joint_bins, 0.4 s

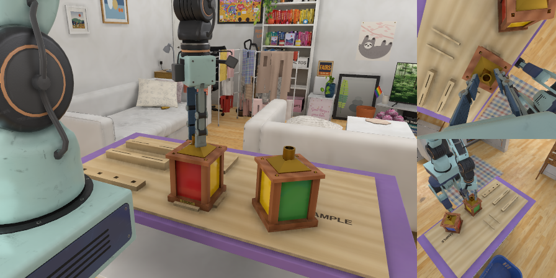R joints -3 16 -8 122 3 42 37, 422 -32 176, 0 0 -100, -70 -71 0, 44. Torso joints 403. Base. Camera -166 -337 406, 85 40 -34, 42 -91 0

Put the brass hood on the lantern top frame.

126 108 126 126 124 150 132 136 128 128 128 128
